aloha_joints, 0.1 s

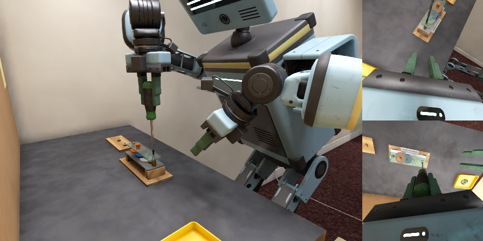R joints 136 -3 -81 71 -77 103 -136, 485 78 227, -1 0 -100, -55 84 0, 29. L joints 98 80 -64 139 -87 54 -3, 409 209 126, 32 -58 -75, -87 -49 1, 30. Torso joints 360. Base. Camera 658 641 322, -41 -88 -25, -91 42 -2
[1.717, 1.394, -1.118, 2.427, -1.520, 0.943, -0.050, 0.27, 2.372, -0.050, -1.419, 1.247, -1.346, 1.790, -2.379, 0.26, 0.360, 0.000, 0.000, 0.000]

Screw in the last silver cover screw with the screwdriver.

[1.717, 1.394, -1.118, 2.427, -1.520, 0.943, -0.050, 0.27, 2.365, -0.046, -1.423, 1.251, -1.350, 1.784, -2.378, 0.01, 0.360, 0.000, 0.000, 0.000]
